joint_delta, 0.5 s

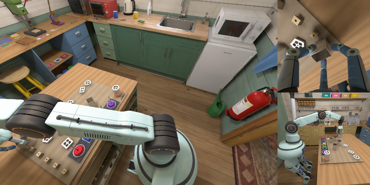R joints -22 59 41 -3 73 10, 628 256 75, 0 0 -100, 98 21 0, 48, tips 0 -32 147, 28 16 147, -28 16 147. Torso joints 285. Base. Camera 2 141 669, 24 -57 -78, -92 -39 0

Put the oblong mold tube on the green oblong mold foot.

R500494513500488495484t500508499i493497499m506496499 B500500500
